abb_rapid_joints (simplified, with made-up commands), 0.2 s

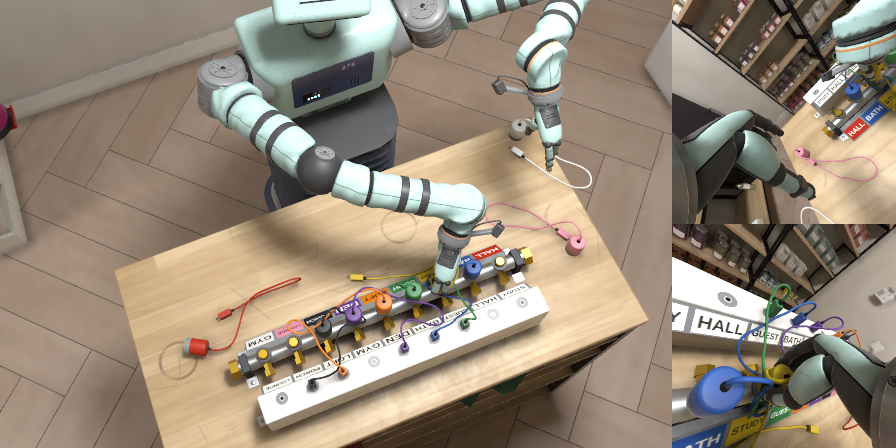R joints 111 6 -97 51 -136 110 -103, 574 59 105, 0 -1 -100, 70 -71 1, 27, tips 13 16 105, 19 55 106, 3 56 106. L joints 95 100 -61 122 118 -91 76, 443 309 278, 0 0 -100, -100 0 0, 52, tips 12 5 105, 13 -83 105, 6 -37 62. Torso joints 255. Base. Camera 970 -275 1572, -38 11 -92, 37 93 -4
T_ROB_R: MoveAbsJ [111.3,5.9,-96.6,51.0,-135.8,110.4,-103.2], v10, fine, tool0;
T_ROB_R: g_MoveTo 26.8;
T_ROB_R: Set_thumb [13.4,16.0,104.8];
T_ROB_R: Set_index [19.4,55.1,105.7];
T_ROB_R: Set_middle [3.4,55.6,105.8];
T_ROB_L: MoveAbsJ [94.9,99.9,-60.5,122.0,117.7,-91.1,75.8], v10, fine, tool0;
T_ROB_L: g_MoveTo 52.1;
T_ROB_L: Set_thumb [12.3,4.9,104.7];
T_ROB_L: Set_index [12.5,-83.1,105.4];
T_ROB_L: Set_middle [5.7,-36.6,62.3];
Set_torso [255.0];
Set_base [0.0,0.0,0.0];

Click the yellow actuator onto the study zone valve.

T_ROB_R: MoveAbsJ [110.7,5.6,-96.7,50.8,-136.0,109.7,-102.7], v30, fine, tool0;
T_ROB_R: g_MoveTo 11.8;
T_ROB_R: Set_thumb [15.7,48.0,93.8];
T_ROB_R: Set_index [17.3,38.0,99.6];
T_ROB_R: Set_middle [4.1,38.5,98.0];
T_ROB_L: MoveAbsJ [94.9,99.8,-60.5,121.9,117.6,-91.1,75.8], v10, fine, tool0;
T_ROB_L: g_MoveTo 52.4;
T_ROB_L: Set_thumb [12.4,5.6,104.1];
T_ROB_L: Set_index [12.7,-83.8,105.1];
T_ROB_L: Set_middle [5.7,-36.6,62.4];
Set_base [-0.1,-0.1,0.0];
